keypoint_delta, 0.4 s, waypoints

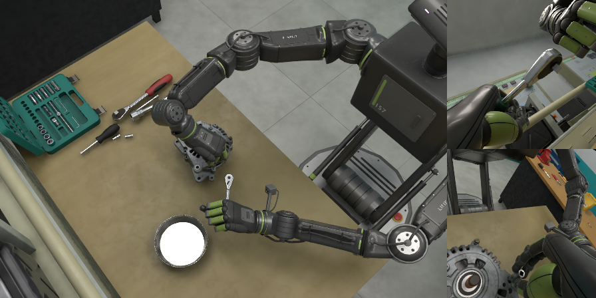R -40 1074 557, -1 100 0, 96 1 -29, 4, tips 15 38 124, 24 58 125, 6 56 125, -10 43 56, -22 42 51. L -66 1055 372, -94 34 -4, 34 94 -7, 0, tips 26 -67 106, 21 -44 62, 5 -40 64, -10 -36 59, -18 -33 50. Camera 1968, -1 88 47, 100 1 0

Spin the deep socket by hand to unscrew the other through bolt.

R501499501499501526498501475t500492500i500508500m500509500r500498504l500499503 L500500500500500501500500501t501483485i499505499m500500499r499498498l502497499
